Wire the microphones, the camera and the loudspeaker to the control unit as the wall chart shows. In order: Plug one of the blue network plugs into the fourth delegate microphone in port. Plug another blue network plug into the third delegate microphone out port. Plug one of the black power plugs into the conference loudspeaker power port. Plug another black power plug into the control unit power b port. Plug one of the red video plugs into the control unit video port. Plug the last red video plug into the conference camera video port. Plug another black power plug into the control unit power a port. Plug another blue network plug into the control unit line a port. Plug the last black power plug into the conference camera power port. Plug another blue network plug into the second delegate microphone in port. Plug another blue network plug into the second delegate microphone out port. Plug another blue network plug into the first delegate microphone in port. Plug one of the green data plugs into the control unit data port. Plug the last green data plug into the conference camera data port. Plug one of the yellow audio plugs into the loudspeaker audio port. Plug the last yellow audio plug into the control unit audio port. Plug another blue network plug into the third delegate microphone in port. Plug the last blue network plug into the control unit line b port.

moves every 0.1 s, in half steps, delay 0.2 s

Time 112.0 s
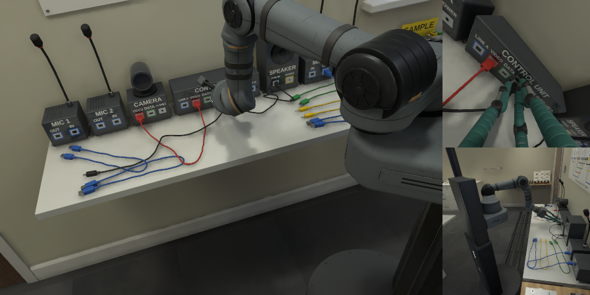C538 R488644494480547586489412546023e512552418

R499478486
R493458471500496500500
R466458453500488500500
R438474443500482500500
R419486442500480500500
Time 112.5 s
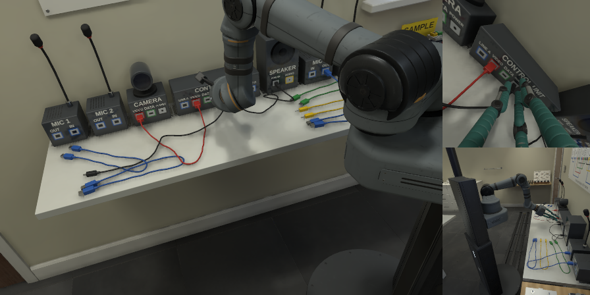C538 R485638488476547585487412545023e513546413

R410490447500478500500
R408492457501476502500
R405496462501474502500
R404500465500474500500
R403500468500474500500
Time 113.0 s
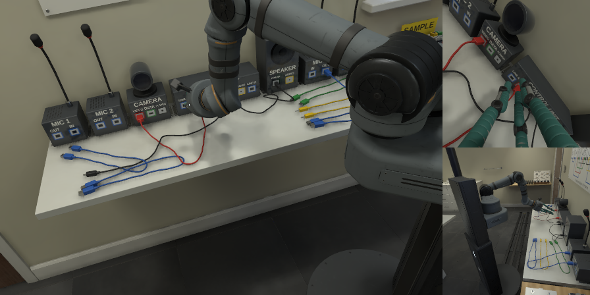C538 R462635475459547578478412541023e506544404

R401500468500474500500
R403500468500474500500
R405500467501474502500
R405498467501474502500
R404498469500474500500
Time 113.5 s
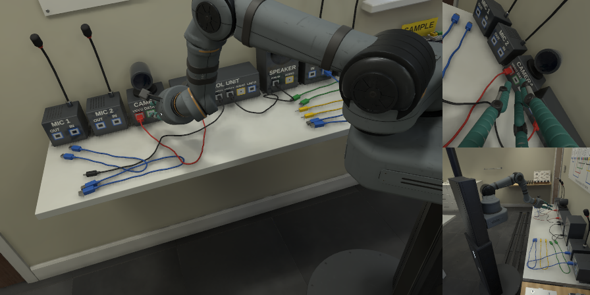C538 R433635465440546566469411534023e498547401

R404500469500474500500
R403502468498474501500
R402506466499474503500
R405512467501474502500
R409520465500476500500
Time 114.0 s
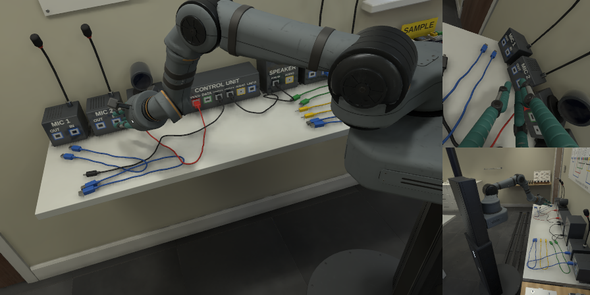C538 R409636457428546552463411527023e490553401

R415528469500478500500
R428538477499482503500
R451542491499488503500
R472538500
R489522504
